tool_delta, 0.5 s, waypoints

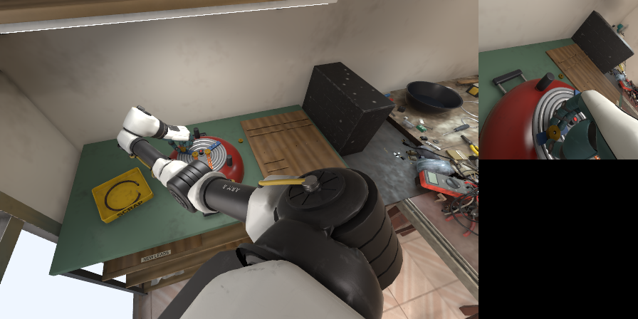R -229 599 547, 0 100 -1, 83 0 56, 19, tips 15 28 125, 24 62 126, 7 62 125, -10 42 56, -22 42 51. Base. Head -51 51. Camera 732, 0 78 63, 100 0 0

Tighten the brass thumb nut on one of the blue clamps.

R500500495500501404508t500497500i500505500m500504500r500500501l501499501 B500500500
